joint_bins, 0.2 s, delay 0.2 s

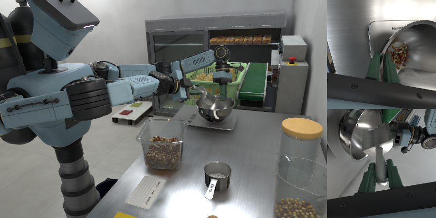R joints 102 -4 -100 86 -145 30 -49, 476 274 195, 49 81 -33, -35 53 78, 22. L joints 75 49 -43 51 79 -104 164, 551 460 95, 12 -33 -93, -26 -92 29, 8. Torso joints 257. Camera 726 -614 498, -38 84 -38, 92 39 -7

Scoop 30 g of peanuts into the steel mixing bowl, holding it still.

127 129 135 130 141 143 141 0 128 128 128 128 128 128 128 19 128
